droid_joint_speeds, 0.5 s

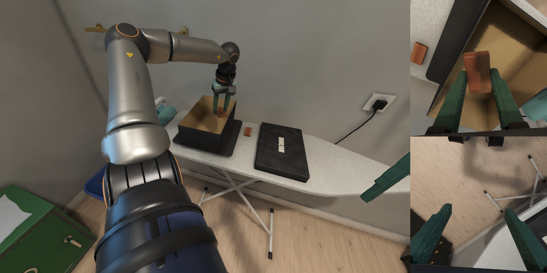R joints 123 5 -85 84 -57 100 -97, 346 36 1193, 0 0 -100, 0 100 0, 80. L joints -5 118 -6 90 -72 76 -101, 372 570 1067, 4 19 -98, -99 17 -1, 34. Torso joints 372. Camera 76 77 1402, 32 69 -64, 91 -42 0

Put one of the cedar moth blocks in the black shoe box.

[0.00, 0.00, 0.00, 0.00, 0.00, 0.00, 0.00, 0.00, 0.36, -0.23, -0.62, 0.11, -0.25, -0.29, -0.04, 0.66, 0.000]
